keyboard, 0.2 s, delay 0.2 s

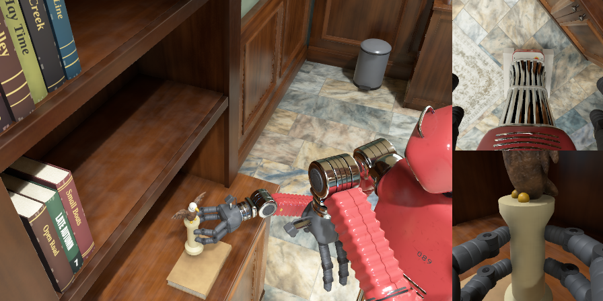R -97 1064 858, -91 8 -40, -40 0 92, 27, tips 18 -21 146, 18 22 146, -18 22 146, -18 -22 146. L 196 787 565, 0 100 -1, -37 1 93, 126, tips 18 74 147, 18 -74 147, -18 -74 147, -18 74 147. Camera 2043, 0 65 76, 100 0 0

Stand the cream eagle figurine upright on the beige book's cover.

R> d4 f12 s5 x15
